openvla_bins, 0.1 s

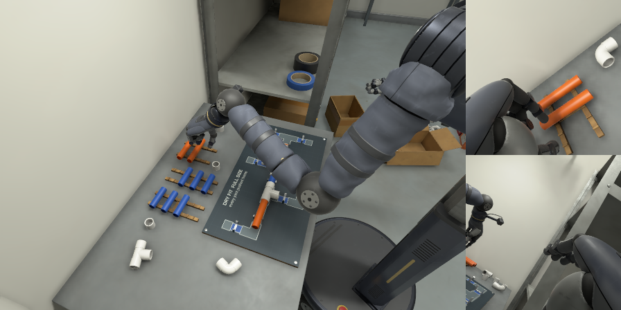R 473 -172 898, -85 27 45, -51 -63 -59, 96, tips 15 -12 123, 21 106 124, 4 106 125, -13 107 122, -28 104 102. L -94 -38 877, 2 69 73, 93 25 -26, 14, tips 15 -26 124, 15 -67 126, 7 -44 74, -10 -40 66, -22 -39 59. Camera 700, -1 -68 -73

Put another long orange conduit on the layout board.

128 128 128 128 128 128 255 128 128 128 128 128 128 128 128 128 128 128 128 128 128 128 122 126 135 128 128 128 38 128 128 128 128 128 128 128 128 128 128 128 128 128 128 128
